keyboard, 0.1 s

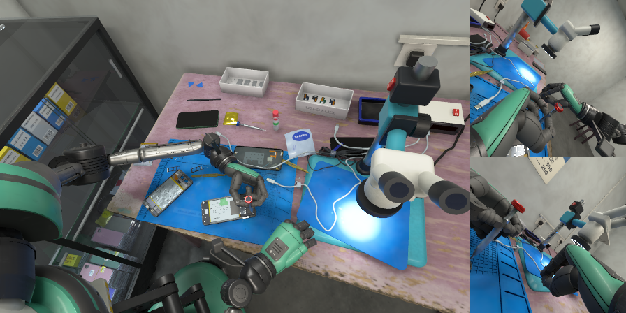R 61 644 171, 49 79 37, 56 -61 56, 0, tips 13 40 123, 21 48 125, 4 50 125, -12 51 122, -28 53 109. L -54 613 219, 1 15 -99, -100 -2 -1, 0, tips 19 -38 105, 19 -54 107, 7 -45 63, -10 -43 56, -22 -41 51. Camera 694, -13 84 52, 99 15 0

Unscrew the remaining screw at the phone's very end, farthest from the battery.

L> d1 q3
